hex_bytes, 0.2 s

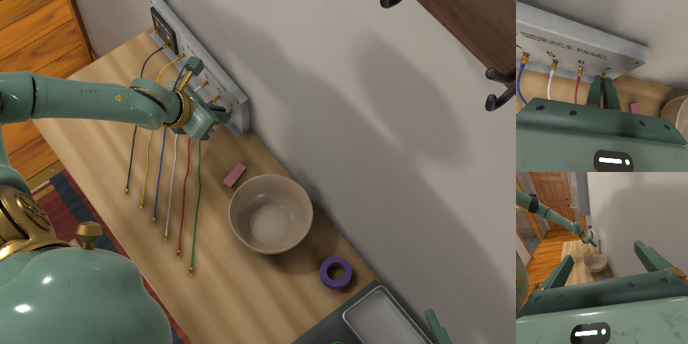R 167 1023 239, -34 7 94, 91 -21 35, 110. L -77 1294 728, 57 76 33, 60 -10 -80, 7. Camera 1344, -1 91 43, 100 1 0

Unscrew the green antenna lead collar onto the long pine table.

8008008008008008000007D18037E88107E980AFFF
